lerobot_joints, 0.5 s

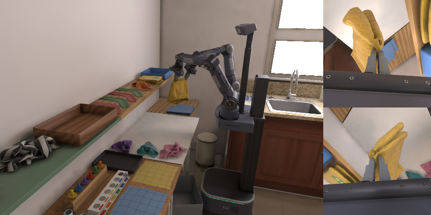R joints -42 19 -3 92 -37 67 -9, 466 -53 1224, 43 -8 -90, -75 52 -41, 7. L joints -1 28 32 76 -20 67 -96, 534 46 1225, 24 -37 -90, 74 -53 41, 4. Torso joints 592. Base. Camera 70 2009 1670, 27 -90 -33, -96 -29 1
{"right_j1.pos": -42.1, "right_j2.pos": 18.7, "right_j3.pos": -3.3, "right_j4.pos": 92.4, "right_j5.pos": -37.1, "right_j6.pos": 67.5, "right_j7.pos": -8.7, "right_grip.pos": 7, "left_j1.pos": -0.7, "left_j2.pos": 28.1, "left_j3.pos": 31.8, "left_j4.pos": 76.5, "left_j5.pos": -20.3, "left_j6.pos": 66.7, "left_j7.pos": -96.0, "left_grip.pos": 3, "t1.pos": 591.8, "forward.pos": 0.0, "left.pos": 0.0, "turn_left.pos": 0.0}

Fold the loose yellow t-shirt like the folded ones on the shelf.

{"right_j1.pos": -42.2, "right_j2.pos": 14.4, "right_j3.pos": -2.1, "right_j4.pos": 89.1, "right_j5.pos": -45.6, "right_j6.pos": 64.5, "right_j7.pos": -22.4, "right_grip.pos": 5, "left_j1.pos": -3.4, "left_j2.pos": 18.6, "left_j3.pos": 30.1, "left_j4.pos": 81.0, "left_j5.pos": -23.0, "left_j6.pos": 54.9, "left_j7.pos": -82.6, "left_grip.pos": 0, "t1.pos": 591.8, "forward.pos": 0.0, "left.pos": 0.1, "turn_left.pos": 0.0}
